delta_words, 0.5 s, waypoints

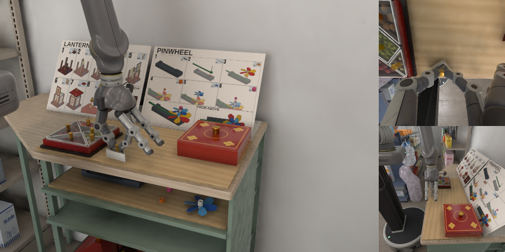R -208 420 915, 0 100 0, 92 0 -39, 9, tips 0 -18 176, 30 123 159, 0 15 178, -30 122 160. Camera 480, 0 37 93, 100 0 0

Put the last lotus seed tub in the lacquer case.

R left 1 up 11 tipaway 0 close 9t500507498i500485512m500488496r500485511
